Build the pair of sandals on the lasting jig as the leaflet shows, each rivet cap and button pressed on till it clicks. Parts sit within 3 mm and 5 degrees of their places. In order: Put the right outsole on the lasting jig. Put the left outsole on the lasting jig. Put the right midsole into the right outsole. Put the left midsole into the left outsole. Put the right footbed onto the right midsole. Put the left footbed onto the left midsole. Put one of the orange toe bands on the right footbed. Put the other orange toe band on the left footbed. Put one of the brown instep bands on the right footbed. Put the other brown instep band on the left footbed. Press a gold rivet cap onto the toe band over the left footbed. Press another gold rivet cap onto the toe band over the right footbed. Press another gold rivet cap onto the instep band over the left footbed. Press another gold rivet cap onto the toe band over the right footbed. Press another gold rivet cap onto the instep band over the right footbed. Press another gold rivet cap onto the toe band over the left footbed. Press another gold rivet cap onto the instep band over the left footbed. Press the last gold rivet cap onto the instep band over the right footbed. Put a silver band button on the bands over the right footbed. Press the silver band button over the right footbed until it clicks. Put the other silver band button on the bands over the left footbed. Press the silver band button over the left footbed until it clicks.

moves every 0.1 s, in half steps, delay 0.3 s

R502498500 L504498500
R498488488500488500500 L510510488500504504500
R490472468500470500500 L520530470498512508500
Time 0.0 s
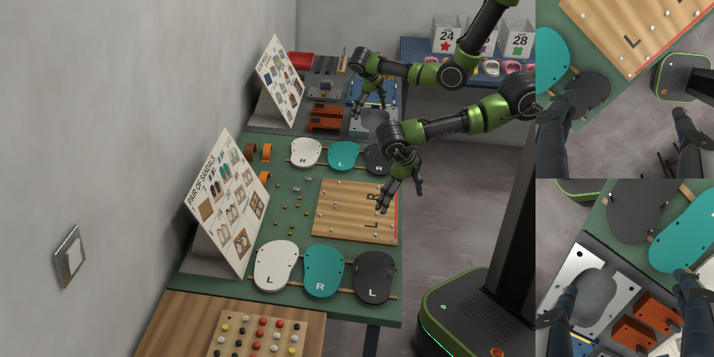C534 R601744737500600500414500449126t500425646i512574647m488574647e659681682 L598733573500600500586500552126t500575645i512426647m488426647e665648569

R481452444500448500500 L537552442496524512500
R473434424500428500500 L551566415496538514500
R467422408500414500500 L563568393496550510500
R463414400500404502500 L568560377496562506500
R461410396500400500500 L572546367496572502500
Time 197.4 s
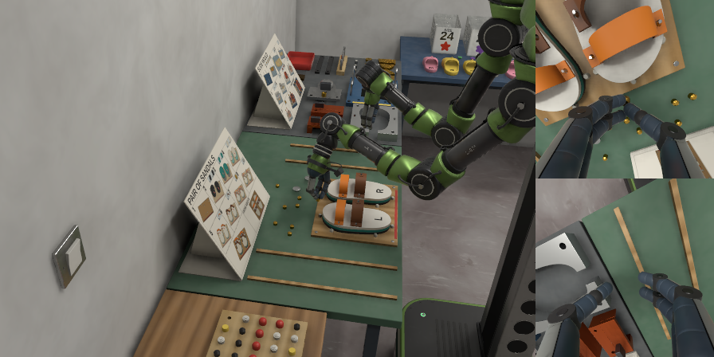C534 R600750723500600500451500413030t500476646i512523647m488523647e657726662 L547757618500600500426500432000t500507644i512493647m488496645e624718570

Ri500499500m500499500 L536522500
L516520499t500495498i500508497m500501500
Lt500498499i500506497m500498501
hold
L502500498
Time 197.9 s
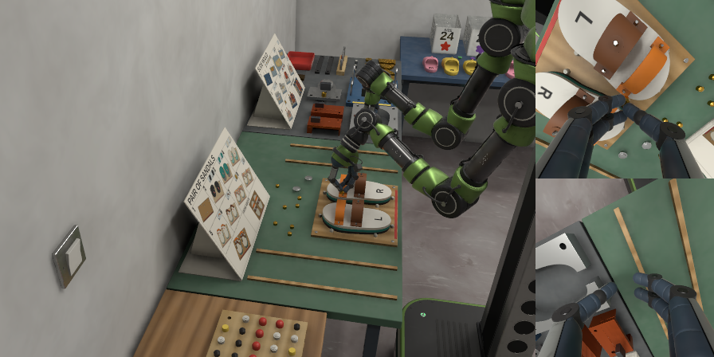C534 R600750723500600500451500413022t500481645i512520646m488520646e657726662 L562754619500600500407499464000t500506644i512492647m488497644e634724564

R504498497
hold
hold
hold
L502500498
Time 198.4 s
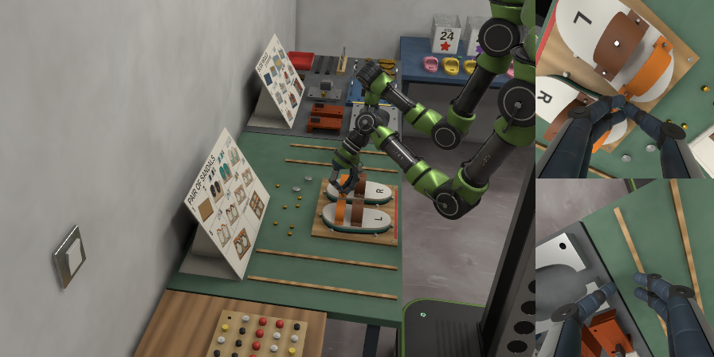C534 R600750723500600500451500413022t500480645i512519647m488520647e657726662 L563755619500600500406500466000t500507644i512493647m488495645e635724563

L502506498t500496499i500506498
L500510500
L500512500m500501500
L500512500t500496498
L500512500i500507497
L500514500
L500514498
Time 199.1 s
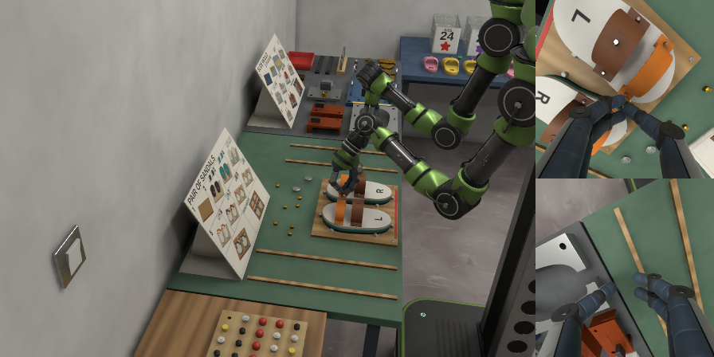C534 R600750723500600500451500413022t500480645i512519647m488520647e657726662 L563757619500600500406500466000t500507645i512492647m488495645e635724563

L500514498
L500514498
L502514498
L502512498
L502512498
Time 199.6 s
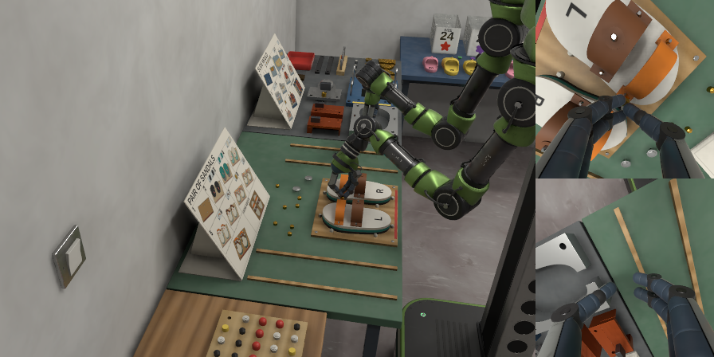C534 R600750723500600500451500413022t500480645i512519647m488520647e657726662 L562760619500600500406500466000t500507645i512492647m488496645e635724563

L502512498
L502514498
L502514498
L502514498
L502514498
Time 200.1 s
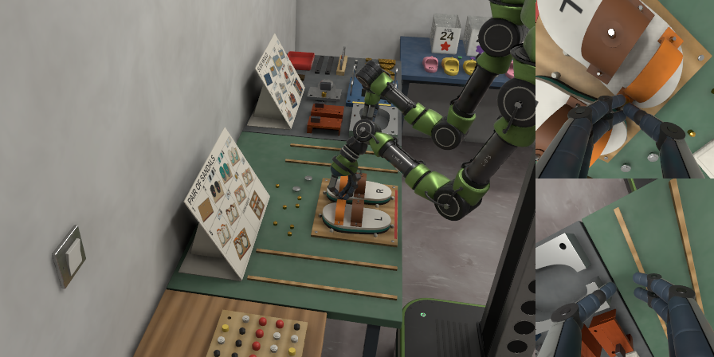C534 R600750723500600500451500413022t500480645i512519647m488520647e657726662 L562762619500600500406500466000t500507645i512492647m488496645e635724562

L502514498t500495498i500507497m500501499
Lt500494498i500508497m500502499
Lt500493497i500509497
Lm500503499
Lt500492496i500510496
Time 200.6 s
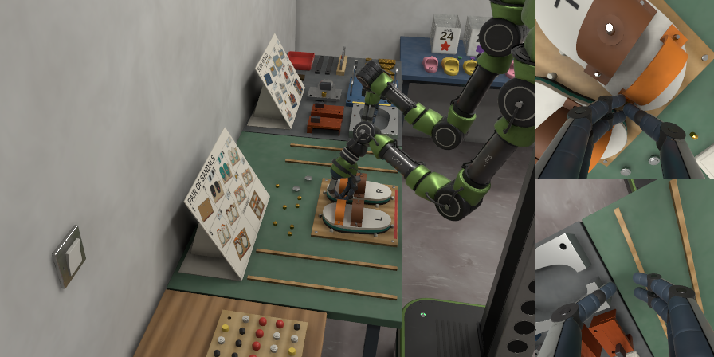C534 R601750723500600500451500413022t500480645i512519647m488520647e657726662 L562764619500600500406500466000t500507644i512493647m488496645e636724562

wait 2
L502506500t500494497i500508496m500501499
L502502500t500501499i500500498m500494500
L503500504t500510501i500492500m500486502
L503496506t500513501i500489500m500484502
L505488505t500514502i500487501m500488502
L505478503t500508501i500492501
L502470502t500503500i500497500
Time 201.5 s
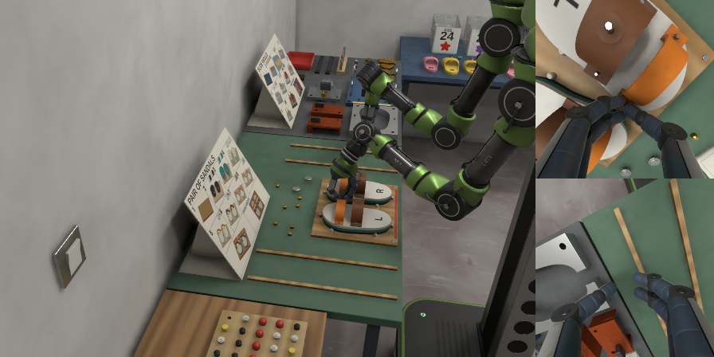C534 R600750723500600500451500413022t500480645i512519647m488520647e657726662 L562765620500600500406500466004t500511644i512490646m488490645e635724562

L502466500
L500462500t500499500
L498462500
L481466509500502500500
L459478521
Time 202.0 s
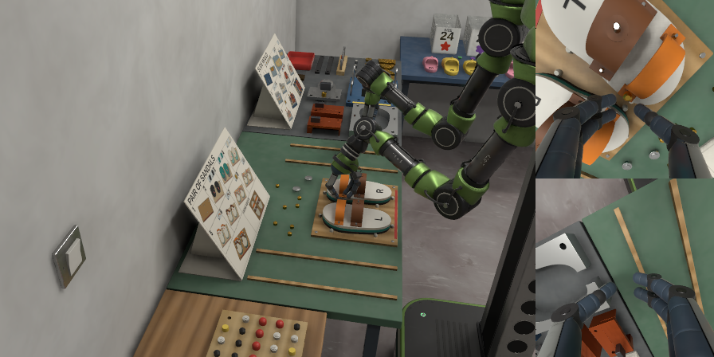C534 R600750723500600500451500413022t500480645i512519647m488520647e657726662 L563761621500600500406500466023t500521645i512480646m488481647e635724563

L429500537
L407522549
L392542556500502500500
L385552559
L390552556502502500500
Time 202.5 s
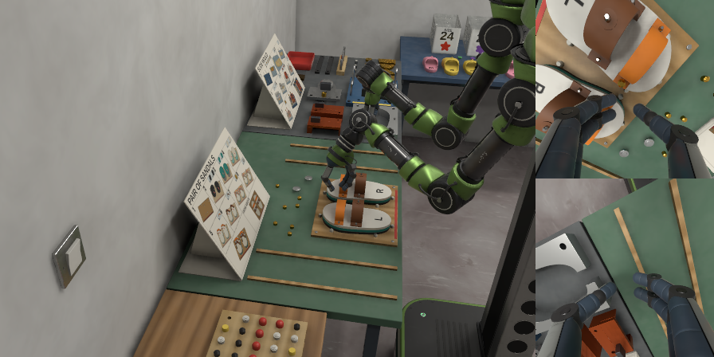C534 R601750723500600500451500413022t500480645i512519647m488520647e657726662 L556756625500600500406500466022t500520645i512481646m488481647e627720570

L401548550
L422538540
L442528531
L467518518
L483508507
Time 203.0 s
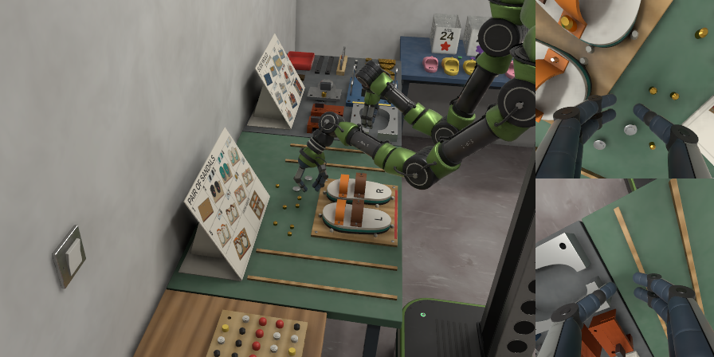C534 R600750724500600500451500413022t500480645i512519647m488520647e657726662 L534766637501600499405501467022t500520645i512481646m488481647e611705583

hold
hold
hold
hold
hold
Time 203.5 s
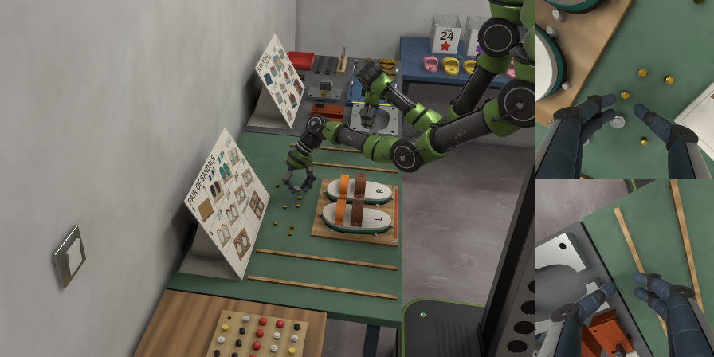C534 R600750723500600500451500413022t500480645i512519647m488520647e657726662 L528769640501600500405501468022t500520645i512481646m488481647e606700587

L504512497
L504524497500500502500
L504530497
L504528497
hold
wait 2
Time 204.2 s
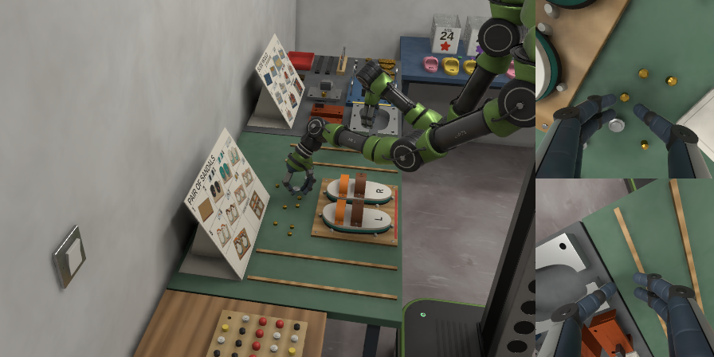C534 R600750723500600500451500413022t500480645i512519647m488520647e657726662 L528772640500600500405500467022t500520645i512481646m488481647e606700587

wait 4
Lt500496500i500504500m500505500
hold
Lt500496500i500504500m500505500
Lt500496500i500504500m500505500
Lt500496500i500504500m500505500
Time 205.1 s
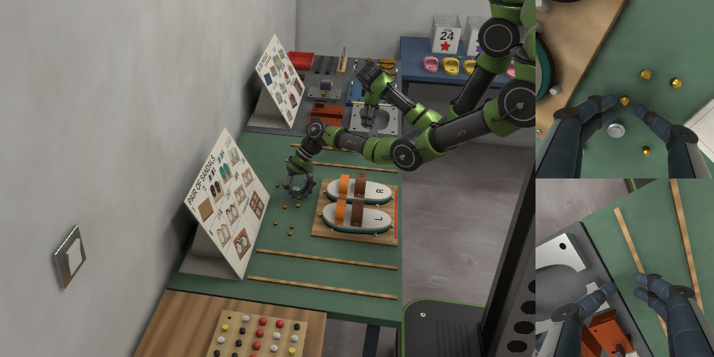C534 R600750723500600500451500413022t500480645i512519647m488520647e657726662 L528775640500600500405500467019t500519645i512482646m488483647e606700587

Lt500496500i500504500m500505500
Lt500496500i500504500m500505500
Lt500496500i500504500m500505500
Lt500496500i500504500m500505500
Lt500496500i500504500m500504500
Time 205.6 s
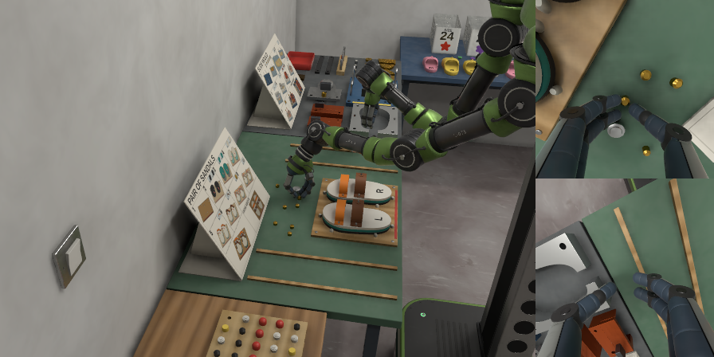C534 R600750723500600500451500413022t500480645i512519647m488520647e657726662 L528775640500600500405500467008t500513645i512487646m488489647e606700587

Lt500501500i500502500
Lt500497499i500503499m500502499
Lt500496498i500504498m500503498
Lt500494498m500504498
Li500504498
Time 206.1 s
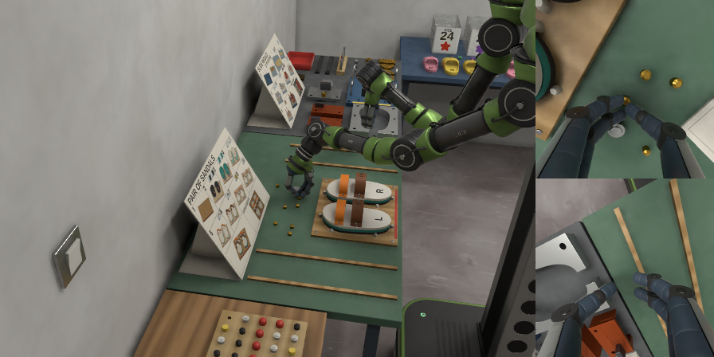C534 R600750723500600500451500413022t500480645i512519647m488520647e657726662 L528775640500600500405500467000t500510645i512491647m488496647e606700587

Li500503499
hold
L502494498
L502482498
L508466501t500496498i500504499
L517452505i500505498m500503499
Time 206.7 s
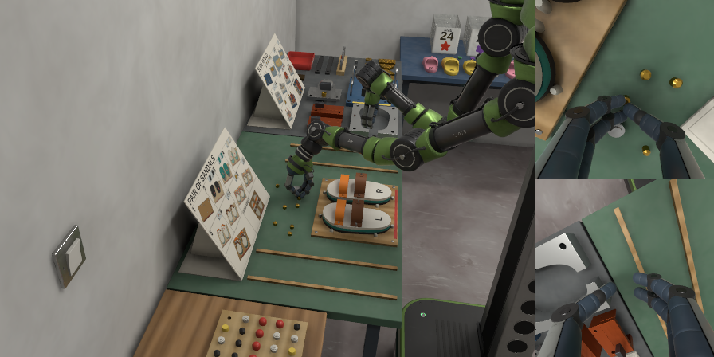C534 R600750723500600500451500413022t500480645i512519647m488520647e657726662 L528775640500600500405500467000t500507645i512492646m488497646e606699587

L539440513t500495497m500504498
L563434523t500494497i500506497m500505498
L591430535t500493497i500507497
L612428545t500492497m500505498
L627430551m500505498
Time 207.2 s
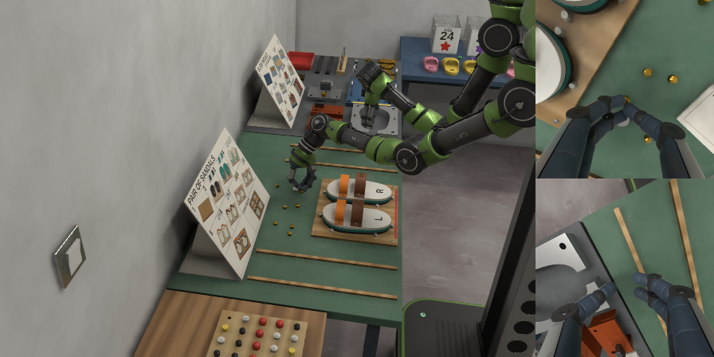C534 R600750723500600500451500413022t500480645i512519647m488520647e657726662 L533766642500600500405500467000t500506644i512492646m488498645e610704586

L635436553
L633452550t500492496
L624470545
L599496533
L567518521i500508497
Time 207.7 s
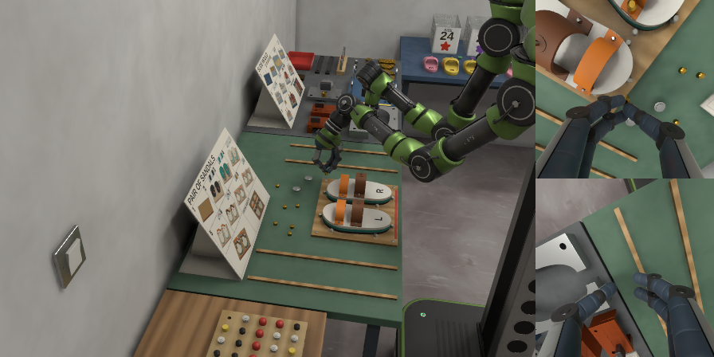C534 R600750723500600500451500413022t500480645i512519647m488520647e657726662 L554754651499600500405499468000t500506644i512492646m488498645e620709586

L536528508
L515522503
hold
hold
hold
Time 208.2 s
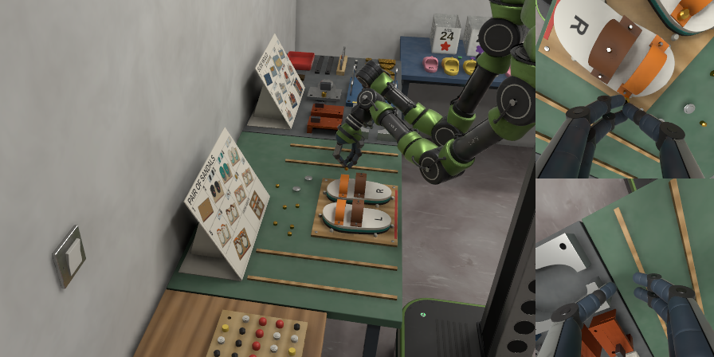C534 R600750723500600500451500413022t500480645i512519647m488520647e657726662 L570755656500600500405500467000t500506644i512492646m488498645e629712587

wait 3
L502500498
L502504498
L500508498
L500512498
L500512500
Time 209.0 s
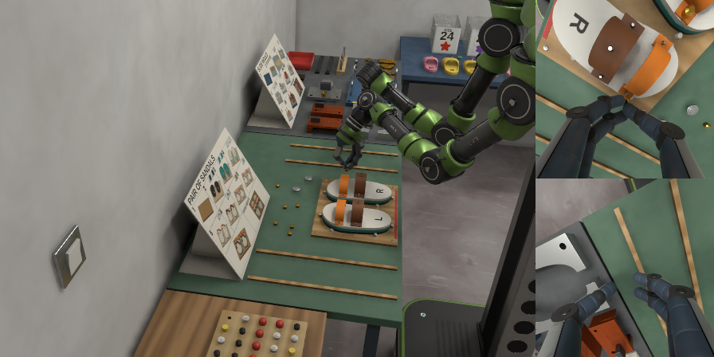C534 R600750723500600500451500413022t500480645i512519647m488520647e657726662 L570756656500600500405500467000t500506644i512492646m488498645e629712587

L500512500
L500512500
L500512498
L502512498
L502512498
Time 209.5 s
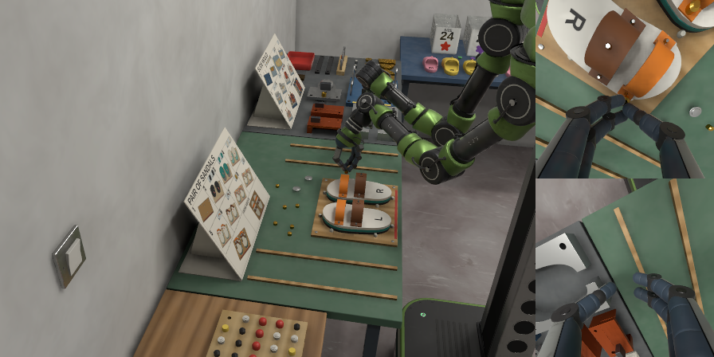C534 R600750723500600500451500413022t500480645i512519647m488520647e657726662 L570758657500600500405500467000t500506644i512492646m488498645e629712587

L502514498
L502514498
L502514498
L502512498
L502512498
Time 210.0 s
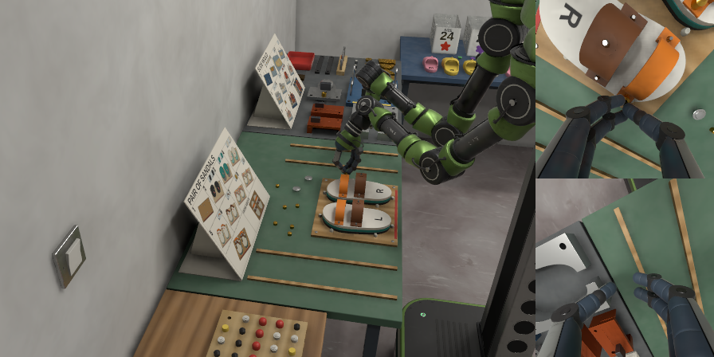C534 R600750723500600500451500413022t500480645i512519647m488520647e657726662 L570761657500600500405500467000t500506644i512492646m488498645e629712587

L502512498
L502512498
L502514498
L502512498
hold
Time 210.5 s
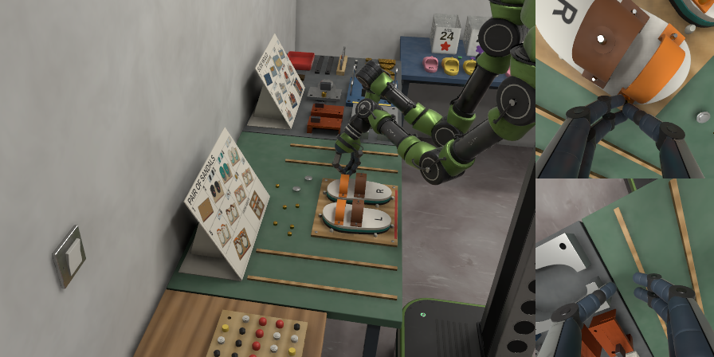C534 R600750723500600500451500413022t500480645i512519647m488520647e657726662 L570764657500600500405500467000t500506644i512492646m488498645e629712587

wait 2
L502506498t500494497i500506497m500503498
L502502500t500502499i500499499m500495500
L502500502t500511501i500492500m500487501
L503496504t500514502i500489501m500486501
L503488504t500514502i500488502m500486501
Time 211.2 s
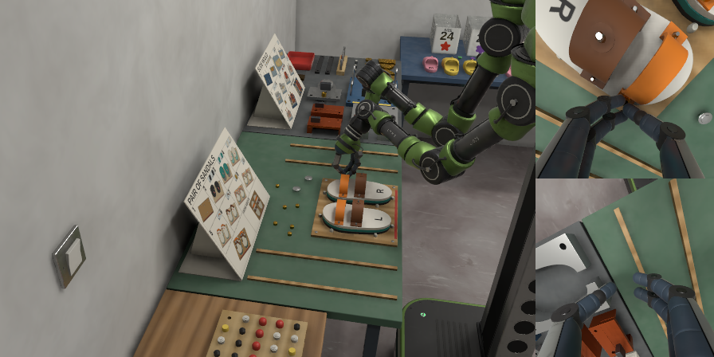C534 R601750723500600500451500413022t500480645i512519647m488520647e657726662 L570764657500600500405500467000t500506644i512492646m488499645e629712587

L503478504t500507501
L502470502i500497500
L502466502
L502462500i500501500
L500458498t500499500
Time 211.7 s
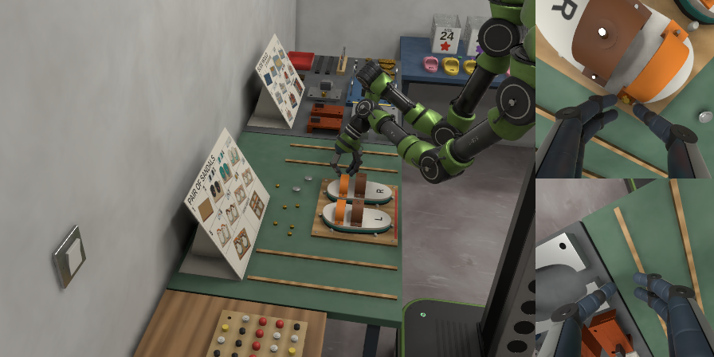C534 R600750724500600500451500413022t500480645i512519647m488520647e657726662 L570764658500600500405500467022t500521645i512481647m488483646e629712588

L489452486
L474450468
L451458444
L431470421
L415490401
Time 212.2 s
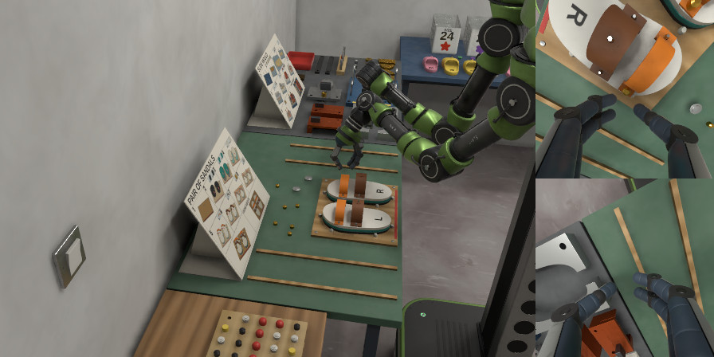C534 R600750724500600500451500413022t500480645i512519647m488520647e657726662 L569755657500600500405500468022t500520645i512481647m488481646e628711588

L407508389
L406528381
L405538379
L407546378500500500500
L407548378
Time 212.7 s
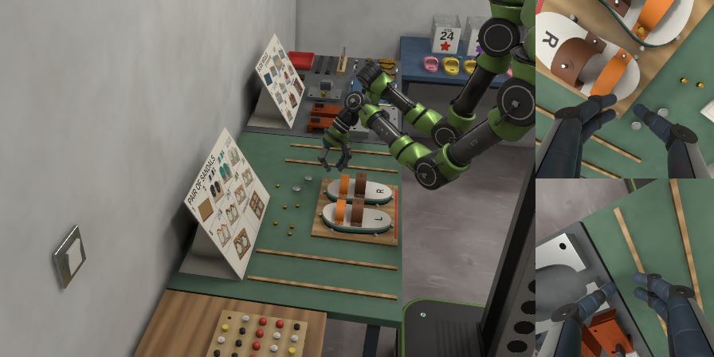C534 R600750723500600500451500413022t500480645i512519647m488520647e657726662 L554752641500600500405500467022t500520645i512481647m488481646e623714579

L410550380
L412550384
L420546392
L428540405
L444532425
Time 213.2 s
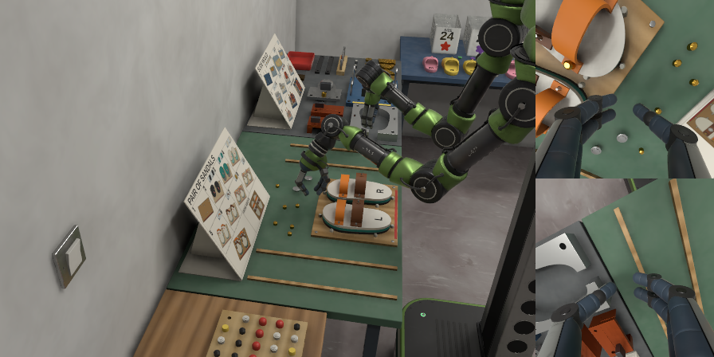C534 R600750723500600500451500413022t500480645i512519647m488520647e657726662 L536760620501600500405501468022t500520645i512481647m488481646e618716571

L457524443
L475514464
hold
hold
hold
